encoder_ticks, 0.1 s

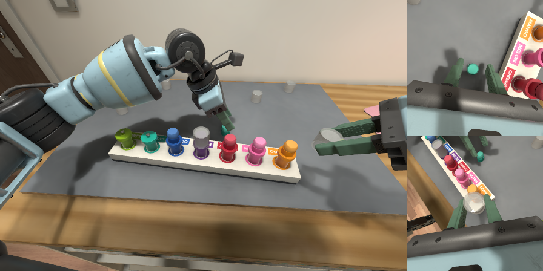R joints 117 67 -65 128 -76 62 -3, 457 -168 143, 29 65 -71, 91 -42 -2, 35. L joints 114 24 -70 88 -91 77 -15, 578 10 66, 11 -49 -87, -98 -22 0, 44. Torso joints 327. Base. Head 10 46. Camera 219 14 368, 68 12 -72, 17 -98 0
3377,2809,1305,3502,1182,2750,2012,35,3345,2317,1253,3054,1018,2929,1877,44,327,0,0,2048,2162,2572

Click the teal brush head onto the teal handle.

3378,2788,1300,3499,1166,2749,2030,33,3337,2320,1251,3054,1014,2923,1871,44,327,0,0,2048,2162,2570
